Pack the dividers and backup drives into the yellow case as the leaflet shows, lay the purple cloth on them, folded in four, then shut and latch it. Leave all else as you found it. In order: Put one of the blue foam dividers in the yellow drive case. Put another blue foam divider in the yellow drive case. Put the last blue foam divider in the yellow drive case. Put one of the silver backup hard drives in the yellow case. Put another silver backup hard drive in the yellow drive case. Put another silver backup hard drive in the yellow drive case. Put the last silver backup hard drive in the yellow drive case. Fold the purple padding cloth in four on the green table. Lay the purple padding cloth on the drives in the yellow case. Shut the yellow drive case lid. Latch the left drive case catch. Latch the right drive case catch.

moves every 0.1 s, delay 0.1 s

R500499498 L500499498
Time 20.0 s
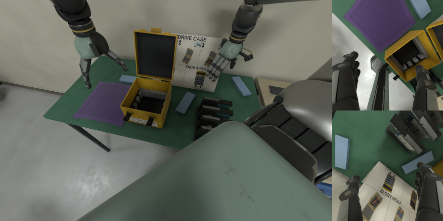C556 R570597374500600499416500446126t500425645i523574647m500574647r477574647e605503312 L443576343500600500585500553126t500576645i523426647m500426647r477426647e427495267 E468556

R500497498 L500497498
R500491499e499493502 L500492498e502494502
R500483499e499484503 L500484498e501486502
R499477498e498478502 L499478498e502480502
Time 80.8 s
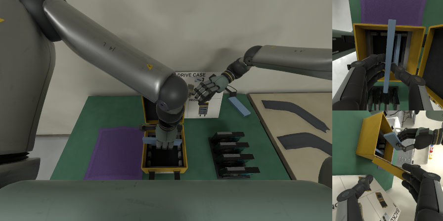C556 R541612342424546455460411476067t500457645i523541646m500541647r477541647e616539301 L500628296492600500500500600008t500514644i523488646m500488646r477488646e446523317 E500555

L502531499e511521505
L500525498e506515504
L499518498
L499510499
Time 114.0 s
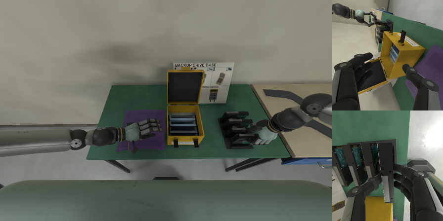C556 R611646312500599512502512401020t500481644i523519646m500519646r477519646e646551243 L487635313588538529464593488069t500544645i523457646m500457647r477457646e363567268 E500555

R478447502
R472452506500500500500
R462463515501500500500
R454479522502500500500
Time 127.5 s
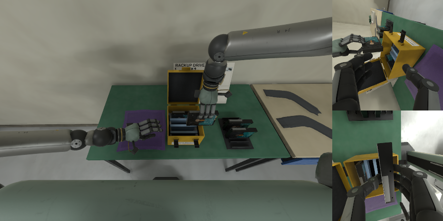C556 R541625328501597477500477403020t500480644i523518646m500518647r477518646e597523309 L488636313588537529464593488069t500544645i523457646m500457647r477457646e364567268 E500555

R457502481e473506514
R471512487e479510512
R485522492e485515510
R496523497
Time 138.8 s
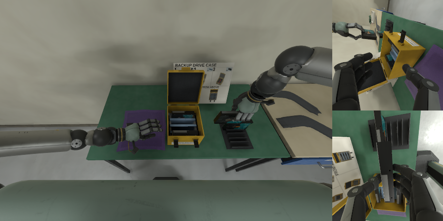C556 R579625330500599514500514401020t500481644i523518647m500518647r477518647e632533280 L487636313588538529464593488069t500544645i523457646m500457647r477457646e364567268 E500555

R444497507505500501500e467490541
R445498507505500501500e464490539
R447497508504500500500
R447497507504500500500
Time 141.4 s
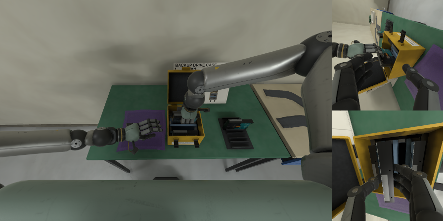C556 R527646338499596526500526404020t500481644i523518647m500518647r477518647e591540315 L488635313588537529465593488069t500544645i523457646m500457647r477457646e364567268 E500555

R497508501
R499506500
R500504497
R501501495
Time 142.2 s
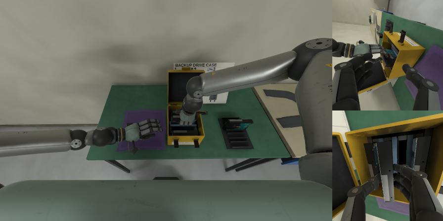C556 R527651338498597526500526403020t500480644i523518647m500518647r477518647e591544316 L488635313588537529465593488069t500544645i523457646m500457647r477457646e364567268 E500555

R501506505495500500500
R499507506494500500500
R499509505494500500500
R500511503496500500500
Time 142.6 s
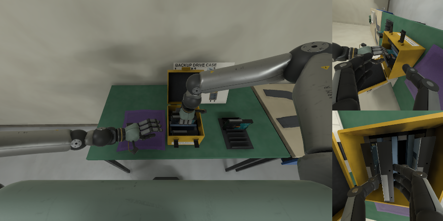C556 R527655341498599517500517401020t500480645i523518647m500518647r477518647e590546316 L488635313588537529465593488069t500544645i523457646m500457647r477457646e364567268 E500555

R500513502497500500500
R500515502498500501500
R500514502498500501500
R500512501498500500500
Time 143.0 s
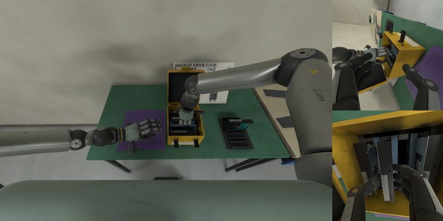C556 R527662342498599512500512401020t500480645i523518647m500518647r477518647e588551317 L488635313588537529464593488069t500544645i523457646m500457647r477457646e364567268 E500555

R500506500
hold
hold
hold
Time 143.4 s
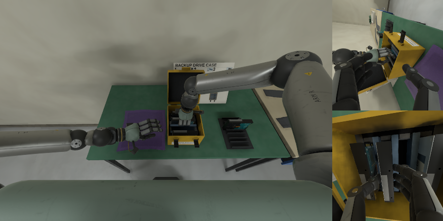C556 R526663343499599512500512401020t500480645i523518646m500518646r477518647e587551318 L488636313588537529465593488069t500544645i523457646m500457647r477457646e364567268 E500555

R500503498t500521491i500488496m500488496r500487496
Rt500507498i500496499m500496499r500496499
Rt500499500i500501500m500501500r500501500
hold
R501502498i500501500m500501500r500501500
Rt500500499i500501500m500501500r500501500
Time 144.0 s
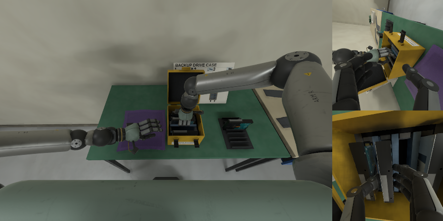C556 R526663342498599512500512401024t500478645i523519647m500520647r477520647e587552317 L488635313588537529465593488069t500544645i523457646m500457647r477457646e364567268 E500555

Rt500498500i500503500m500503500r500503500
R501498498t500497500i500504500m500504500r500504500
R501492498i500503500m500503500r500503500
R501483498i500501500
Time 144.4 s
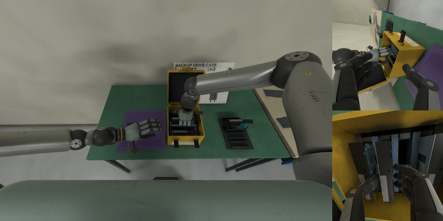C556 R527661342498599512500512401030t500475645i523523647m500523647r477523647e588551317 L488635313588537529465593488069t500544645i523457646m500457647r477457646e364567268 E500555

R501473498e505482498
R504468497t500498500i500502500m500502500r500502500e507479497
R519471498499500500500t500495500i500505500m500505500r500505500e518481492
R536478497498500500500t500496500e532484485
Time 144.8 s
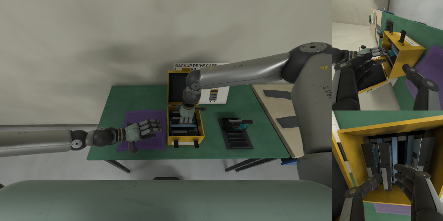C556 R530651342498599511500511401034t500473645i523525647m500525647r477525647e593543315 L488636313588537529465593488069t500544645i523457646m500457647r477457646e364568268 E500555

R552487498497500500500e541489479
R561496498496500500500e541494476
R562500499497499499500e540498474
R562499499497499499500e536499473
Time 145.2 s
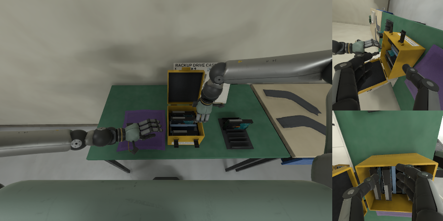C556 R557647341499600507501507400040t500471645i523528647m500528647r477528647e611540305 L487636313588538529464593488069t500544645i523457646m500457647r477457646e364567268 E500555

R561499498496500499500
R562499498497500499500
R562499498497500500500
R561500498497500500500
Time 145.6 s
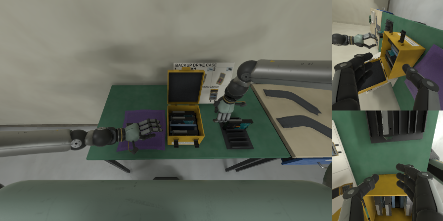C556 R581647341499600502501502400040t500471645i523528647m500528647r477528647e625540292 L487635313588537529465593488069t500544645i523457646m500457647r477457646e364567268 E500555

R561499498497500499500e516498479
R559499498497500499500e513502482 Le501497504
R555500499497500499500e511509486
R547504498497500499500
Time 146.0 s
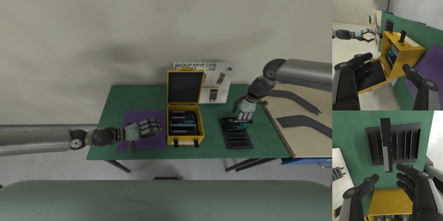C556 R606648341499600498501498400040t500471645i523528647m500528647r477528647e632542283 L487636313588537529464593488069t500544645i523457646m500457647r477457646e364567269 E500555

R528510498
R511514499
R501510499
hold
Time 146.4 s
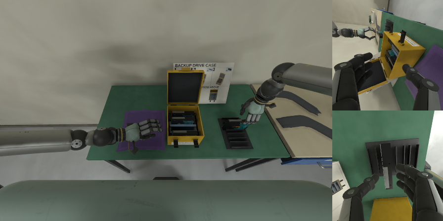C556 R614653341500600496501496400040t500471645i523528647m500528647r477528647e633545282 L487636313588538529464593488069t500544645i523457646m500457647r477457646e364567269 E500555

hold
hold
hold
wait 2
R498499499
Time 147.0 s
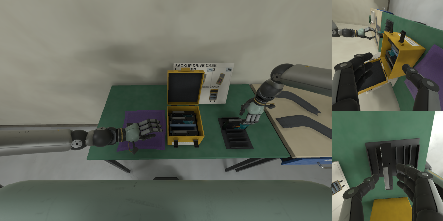C556 R614653341500600496501496400040t500471645i523528647m500528647r477528647e633545282 L487636313588538529464593488069t500544645i523457646m500457647r477457646e364567269 E500555

hold
hold
hold
R500505499
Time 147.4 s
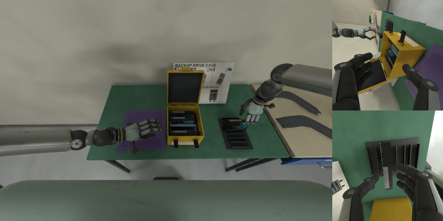C556 R614653341500600496501496400040t500471645i523528647m500528647r477528647e633545282 L487636313588538529464593488069t500544645i523457646m500457647r477457646e364567269 E500555

R500512499500499500500
R500517499
R500518499e498514504
R500516498
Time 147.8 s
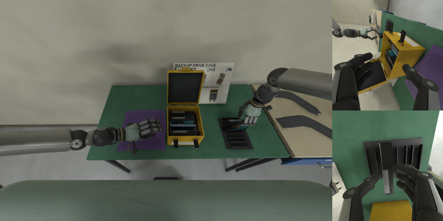C556 R614659341500600496502496400040t500471645i523528647m500528647r477528647e632548284 L487635313588538529464593488069t500544645i523457646m500457647r477457646e364567269 E500555

R500512498
R500505499
hold
hold
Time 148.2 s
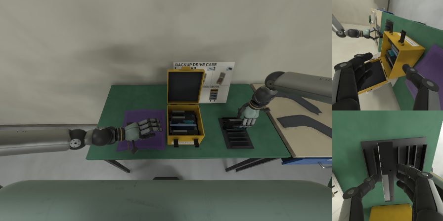C556 R614662341500600496502496400040t500471645i523528647m500528647r477528647e632549284 L487634313588538529464593488069t500544645i523457646m500457647r477457646e363566268 E500555

Rt500502500i500498500m500498500r500497500
Rt500505500i500494500m500494500r500494500
Rt500509500i500491500m500491500r500490500
Rt500511500i500489500m500489500r500489500
Rt500511500i500494500m500493500r500494500
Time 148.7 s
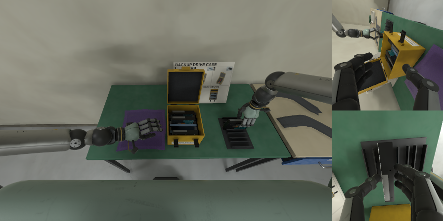C556 R614662341500600496502496400025t500478645i523520647m500520647r477520647e632549284 L487635313588538529464593488069t500544645i523457646m500457647r477457646e363566268 E500555

Rt500502500i500499500m500494500
Rt500506497i500496498m500497498r500495498
Rt500516493i500490496m500491496r500489496
Rt500526487i500485494m500486494r500484494
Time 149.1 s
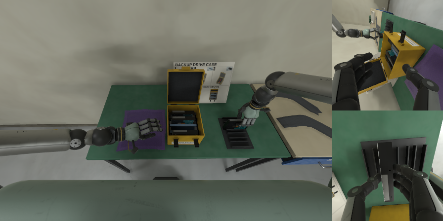C556 R614662341500600496502496400021t500479645i523519647m500518647r477518647e632549284 L487635313588538529464593488069t500544645i523457646m500457647r477457646e363566269 E500555

Rt500528486i500485494m500485494r500484494
R499498499i500485495
R499490499r500484494
R499479499
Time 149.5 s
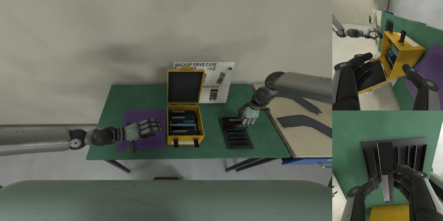C556 R614661340500600496502496400020t500480644i523518646m500518646r477518647e632549283 L487635313588538529464593488069t500544645i523457646m500457647r477457646e363566268 E500555

R497469499
R494461499
R490453499
R485449499
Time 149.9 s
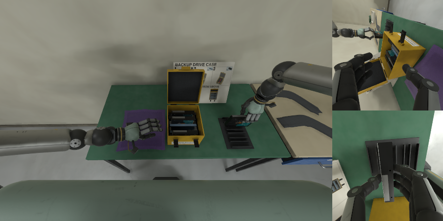C556 R611645341500600497502497400020t500480644i523518647m500518646r477518647e634543280 L487634313588538529464593488069t500544645i523457646m500457647r477457646e363566268 E500555

R479448499e497476501
R473450498499500500500e492471507
R462462498498500500500e485470515
R452477497497501500500e480477522
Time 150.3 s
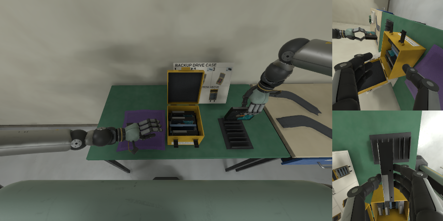C556 R600627340500600495502495400020t500480644i523518647m500518646r477518647e631533282 L487636313588538529464593488069t500544645i523457646m500457647r477457646e363567269 E500555

R446488497496501500500e475480527
R444494497496500500500e471483530
R443497496496500500500e469489531
R443498495496501500500e468494530
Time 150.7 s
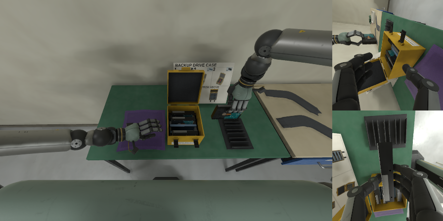C556 R573624338500599488501488401020t500480644i523518647m500518646r477518647e620526293 L487636313588538529464593488069t500544645i523457646m500457647r477457646e364567269 E500555

R444498495496501501500e465495529
R444497496496500501500e461490527
R444497497497500501500e459489525
R444497496497500501500
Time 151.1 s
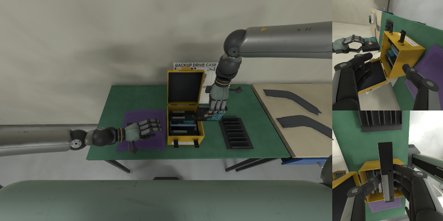C556 R552624337500599483501483401020t500480644i523518647m500518646r477518647e603522305 L487635313588538529464593488069t500544645i523457646m500457647r477457646e364567268 E500555

R445497495496501500500
R448499495496501500500
R460507497497500501500
R475517498
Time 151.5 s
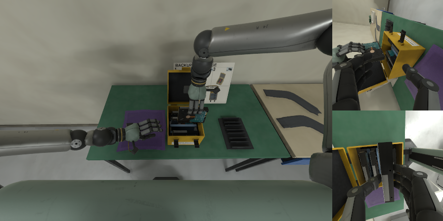C556 R531625335500598478500478402020t500480644i523518647m500518646r477518647e588525314 L488636313588537529465593488069t500544645i523457646m500457647r477457646e364567268 E500555

R489525498
R499529499
R502526499
R501519499e493510504
